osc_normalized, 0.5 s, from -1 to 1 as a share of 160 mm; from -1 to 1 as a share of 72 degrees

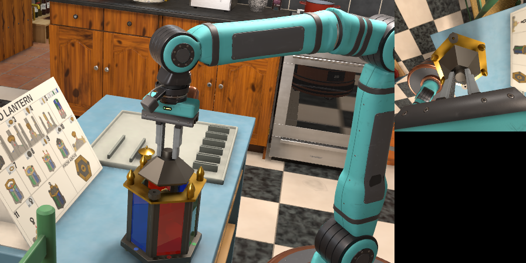R 619 128 248, 0 0 -100, 90 -44 -1, 23. Camera 789 1118 731, -21 -89 -39, -98 19 8

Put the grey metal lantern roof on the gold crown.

[-0.004, -0.001, -0.039, 0.000, 0.000, 0.000, 1.00]
